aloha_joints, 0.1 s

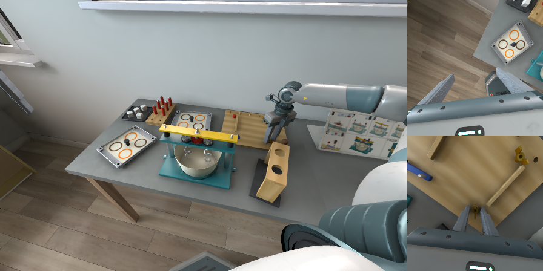R joints 106 79 -119 106 -91 76 -149, 492 -536 28, 0 0 -100, -7 -100 0, 32. L joints 118 43 -105 72 -72 101 -152, 679 386 312, 0 0 -100, 0 -100 0, 128. Torso joints 637. Base. Head -22 44. Camera 131 -32 566, 67 -27 -70, -37 -93 0
[2.058, 0.758, -1.830, 1.256, -1.265, 1.756, -2.660, 1.00, 1.851, 1.373, -2.076, 1.854, -1.583, 1.333, -2.605, 0.25, 0.637, 0.000, 0.000, 0.000, -0.384, 0.767]

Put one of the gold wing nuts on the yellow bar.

[2.058, 0.758, -1.830, 1.255, -1.265, 1.756, -2.660, 1.00, 1.851, 1.373, -2.076, 1.854, -1.582, 1.333, -2.604, 0.06, 0.637, 0.000, 0.000, 0.000, -0.381, 0.767]
